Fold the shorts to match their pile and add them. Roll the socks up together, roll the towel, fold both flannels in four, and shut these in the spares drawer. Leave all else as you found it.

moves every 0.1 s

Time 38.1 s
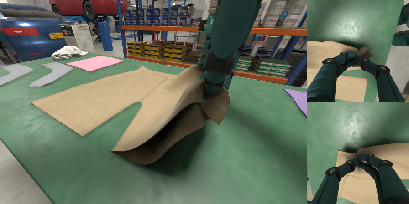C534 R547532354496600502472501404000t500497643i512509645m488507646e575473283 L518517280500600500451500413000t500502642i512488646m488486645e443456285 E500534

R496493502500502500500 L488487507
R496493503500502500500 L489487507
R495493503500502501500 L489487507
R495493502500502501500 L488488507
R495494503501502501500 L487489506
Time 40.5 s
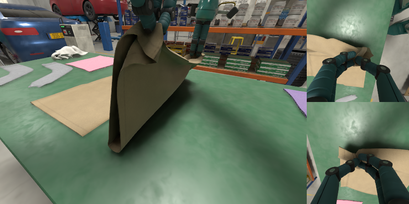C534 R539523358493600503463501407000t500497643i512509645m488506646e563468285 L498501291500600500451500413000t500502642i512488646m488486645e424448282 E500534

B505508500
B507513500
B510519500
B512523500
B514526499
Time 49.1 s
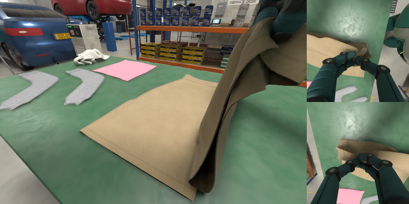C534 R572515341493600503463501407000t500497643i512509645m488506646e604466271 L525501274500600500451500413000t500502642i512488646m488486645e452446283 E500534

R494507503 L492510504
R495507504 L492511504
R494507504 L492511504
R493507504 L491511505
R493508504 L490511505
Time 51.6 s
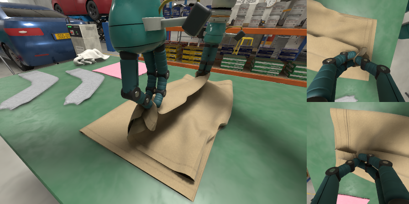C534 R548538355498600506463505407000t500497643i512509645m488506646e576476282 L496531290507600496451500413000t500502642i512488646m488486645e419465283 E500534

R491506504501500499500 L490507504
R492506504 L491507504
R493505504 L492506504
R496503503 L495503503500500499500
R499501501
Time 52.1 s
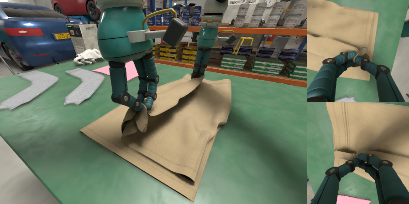C534 R545540357499600506463505407000t500497643i512509645m488506646e570478283 L492534292509599495451500413000t500502642i512488646m488486645e414467282 E500534

hold
hold
hold
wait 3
L498501501498500498500
L496502502497500495500
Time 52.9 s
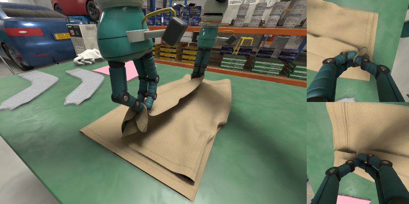C534 R545540357499600506463506407000t500497643i512509645m488506646e570478283 L492534292510599494451500413000t500502642i512488646m488486645e413468281 E500534

L494503502496499493500
L493503502496500492500
L493503503496500492500
L493503503495500491500
L493504503495500491500
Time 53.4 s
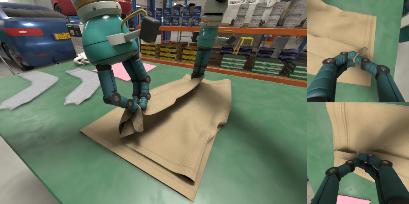C534 R545540357499600506463506407000t500497643i512509645m488506646e570478283 L489536293525596486451500413000t500502642i512488646m488486645e404473277 E500534

L493504503495500491500
L492504503494500490500
L492503503494500490500
L492504503494500490500
L492504503495500490500t500485492
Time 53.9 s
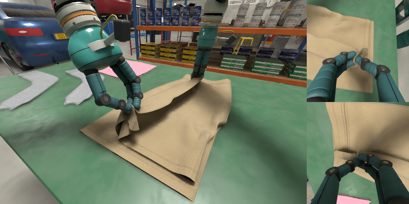C534 R544540357499600506463505407000t500497643i512509645m488506646e570478283 L486538295542587476451500413000t500502642i512488646m488486645e396479272 E500534

L492504503495500490500
L492504503494500491500i500517492
L492504502494500491500i500518492m500514494
L493504502495500491500t500485491m500515494
L493504502495500492500
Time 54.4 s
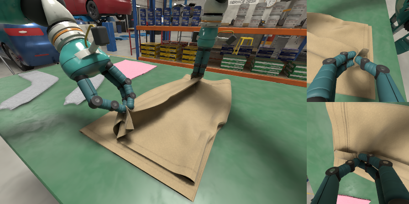C534 R544541357499600506463505407000t500497643i512509645m488506646e570478283 L482539296558575468451500413000t500502642i512488646m488485645e391486267 E500534

L494504501495500493500
L495503501496500493500
L495503501497500494500
L496502501498500497500
hold
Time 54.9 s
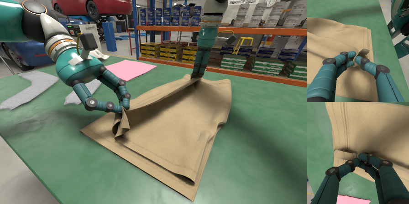C534 R544541357499600506463505407000t500497643i512510645m488506646e570478283 L480540298566566464452501412000t500502642i512488646m488485646e390491265 E500534

hold
hold
L500501498
R502500500 L501501498
R503500500 L502500498 B501502500
R504500499 L502500497 B501503500
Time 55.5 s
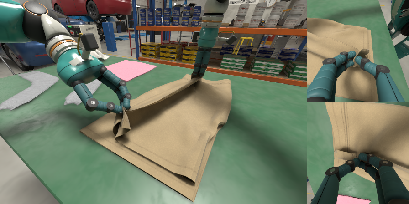C534 R545541357499600506463505407000t500497643i512510645m488506646e571478283 L480540297566566464452501412000t500502642i512488646m488485646e390492265 E500534

R503500499 L502501497 B502503500
R505500498 L503501496 B502504500
R507499498 L505500496 B503505500
R507500498 L506500496 B503506500
R507500498 L506500496 B503506500
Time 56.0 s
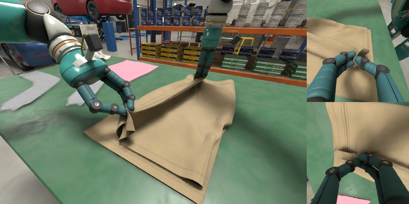C534 R547541355499600506463505407000t500497643i512510645m488506646e575478282 L483541296566566464452501412000t500502642i512488646m488485646e391492265 E500534

R508500497 L506501495 B504507500
R510499496 L508500495 B504508500
R510500496e513496497 L509500495e503497503 B504508500
R510500495 L509500494 B505509500
R511499495 L510500493 B506510500
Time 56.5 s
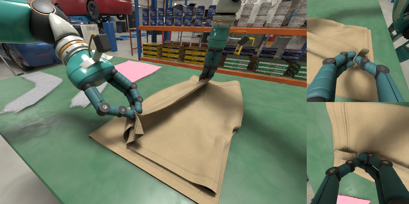C534 R552540353499600507463506407000t500497643i512510645m488506646e581477281 L487541293566566464452501412000t500502642i512488646m488485646e393492266 E500534

R512501495 L511501493 B506511500
R513500495 L511500493 B506511500
R513499494 L511500492 B506511500
R514499494 L512500492 B506512500
R514500494 L513500492 B506513500
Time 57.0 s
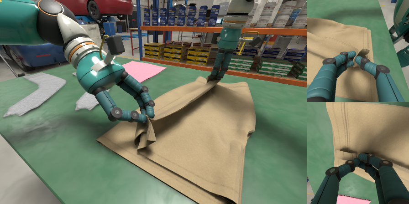C534 R559541349499600506463506407000t500497643i512510645m488506646e589478278 L494541290566566464452500412000t500502642i512488646m488485646e395493267 E500534

R513500494 L513500492 B507513500
R515499493 L513500491 B507513500
R516500493 L514500492 B507513500
R516500493 L515500491 B508514500
R516499493 L515500490 B508514500
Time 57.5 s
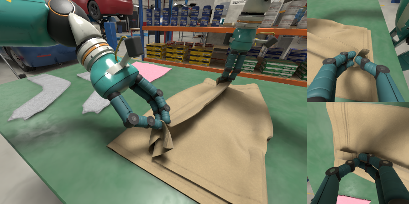C534 R566541345499600507463506407000t500497643i512510645m488506646e597478274 L502541286566566464452500412000t500502642i512488646m488485646e399494269 E500534

R515500493 L514500491 B508514500
R516500492 L515500490 B508515500
R516499492 L515500490 B507515500
R516499492 L515500490e509499505 B508515500
R517500492 L515500490e510498506 B508515500
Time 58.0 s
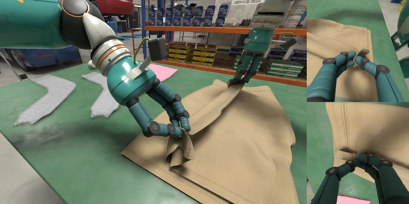C534 R575541340499600507463506407000t500497643i512510645m488506646e605477269 L510541281566566464452500412000t500502642i512488646m488485646e404495271 E500534

R517500493 L516500492e510499505 B508515500
R516500493 L515501490e510501505 B508515500
R516499492m500482491 L515500490e510501505 B508515500
R516500492 L515500490e511501504 B508515500
R516499493 L515499491e511500504 B508514500
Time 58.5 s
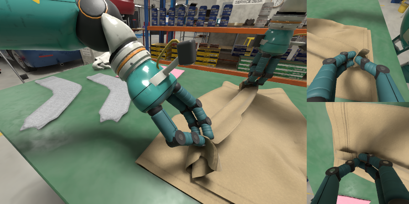C534 R583541336499600507463506407000t500497643i512510645m488506646e612477264 L518541277566566464452500412000t500502642i512488646m488485646e409495274 E500534

R516499493 L514500491e511500504 B507514500
R516501492 L514501490e511501505 B507514500
R515499493 L514499490e511500505 B507514499
R514500494 L514500491e511500504 B507513499
R514499494 L513500492e511500503 B507513500
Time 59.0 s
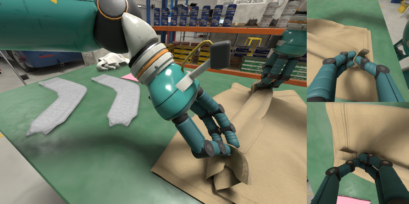C534 R591541331499600506463506407000t500497643i512510645m488506646e617475259 L526541272566566464452500412000t500502642i512488646m488485646e415495276 E500534

R514499494 L513500492e511500503 B507513501
R514499494500500500500 L512500492e510500503 B507512500
R513500494 L511500492e510500503 B506512500
R513500494 L512500492e510500503 B506511500
R511499494 L511500492e510500503 B506510500
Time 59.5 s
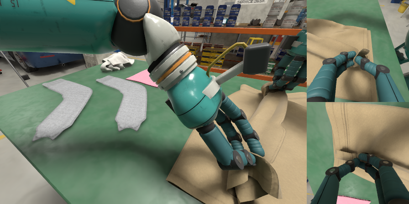C534 R597541328499600506463505407000t500497643i512510645m488506646e621474254 L533541269566566464452500412000t500502642i512488646m488485646e421496277 E500534

R511499495 L510501493e509500503 B505510500
R511500496 L509501494e508500502 B505510500
R510500496 L508500493e508500502 B505509500
R509499496 L508499494e507499502 B504508500
R508500497 L508500495e507500501 B503507500
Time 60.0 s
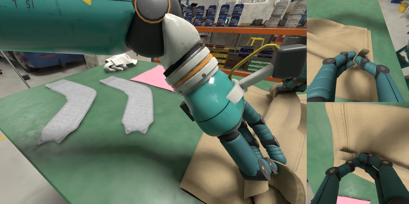C534 R602541325499600506463505407000t500497643i512510645m488506646e624473251 L537541266566566464452500412000t500502642i512488646m488485646e425496279 E500534

R508499497 L507500495e506499501 B503506500
R507499497 L505500495e505499501 B503506500
R506500498 L504501496e504500501 B503505500
R505500499 L504500496e504499501 B503504500
R504500499 L504500496e504499501 B502503500
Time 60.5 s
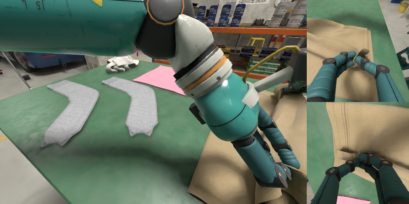C534 R605541324499600506463505407000t500497643i512510645m488506646e625473249 L540541265566566464452500412000t500502642i512488646m488485646e428496279 E500534

R504500499 L503500496e503499501 B501503500
R503499499 Le502500501
L500500498 B501501500
hold
hold
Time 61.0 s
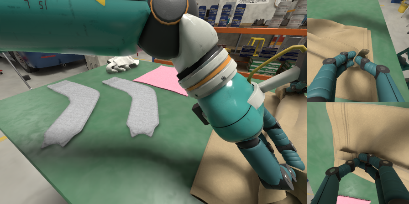C534 R606541323499600506463505407000t500497643i512510645m488506646e625472249 L541541264566566464452500412000t500502642i512488646m488485646e428496279 E500534

L500500498
R501499500
hold
hold
R499501501499500497500 L499501501499500499500
R497501501497500494500 L498501501499500498500
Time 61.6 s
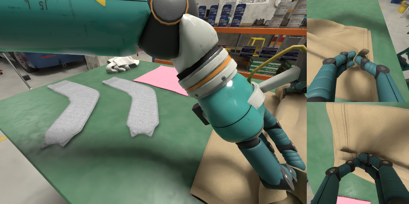C534 R606541323501600505463505407000t500497643i512510645m488506646e625472249 L541541265566565464452500412000t500502642i512488646m488485646e428497279 E500534

R497501502497500492500 L497502500499500498500
R497500503497500491500 L498502500499500498500
R497500503497500491500 L498502500499500498500
R496501503496500491500 L498501500498500498500
R496502503496500490500 L497502501498500498500
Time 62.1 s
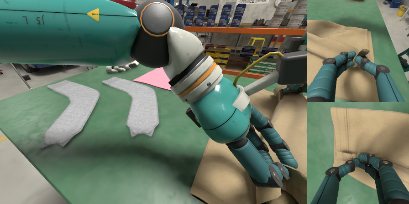C534 R604541324516599498464504407000t500497643i512510645m488506646e619473256 L540541265569561463452501412000t500502642i512488646m488485646e425500277 E500534

R496502503496500489500 L496503501498500498500
R496501503496500489500 L497502500498500498500
R495502503496499489500 L497503500499501498500
R496502502496499489500 L497503501499501497500
R496502503495500489500 L497502501498500497500
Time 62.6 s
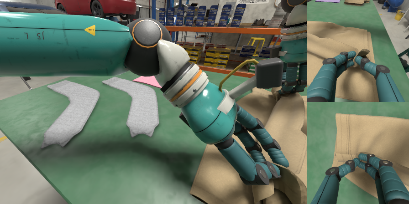C534 R602542325536593491465504406000t500497643i512510645m488506646e611475264 L539543266572557461452501412000t500502642i512488646m488485646e423504275 E500534

R496502503495500489500 L496502501498500497500
R495502503496500488500 L496503501498500497500
R495502502496500488500 L497503500498500497500
R495503502495500489500 L497502500498500498500
R496503503495500489500 L497503501498500498500
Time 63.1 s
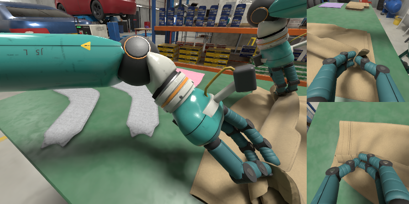C534 R600544326554582482465502406000t500497643i512509645m488506646e600478273 L537544267576551459452500412000t500502642i512488646m488485646e421508272 E500534

R496503503496499489500 L497503501498500497500
R496503502496499490500 L497502500498501497500
R496502502496500490500 L497502500499501498500
R496502503496500490500 L498502500499500498500
R496502502496500490500 L498502501498500497500
